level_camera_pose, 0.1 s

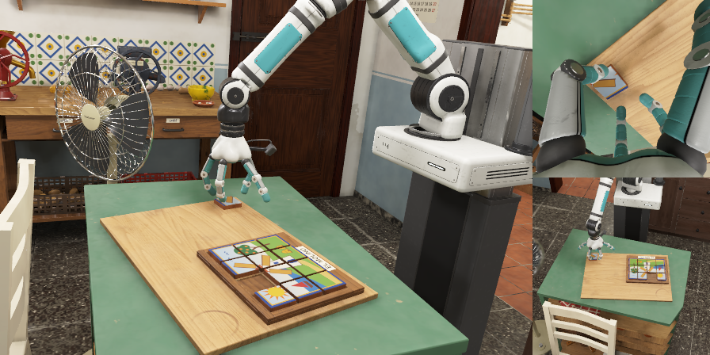R -59 440 1169, 1 100 0, -82 1 -57, 67, tips 0 -43 147, 112 -36 129, 23 33 147, -24 33 147, -112 -36 129. Base. Camera 500, 3 32 95, 100 -8 0
R485610542501600500418501443067t500500500i500500500m500500500r500500500l500500500 B500500500

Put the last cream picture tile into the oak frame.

R484613547501600500418500443067r501501500
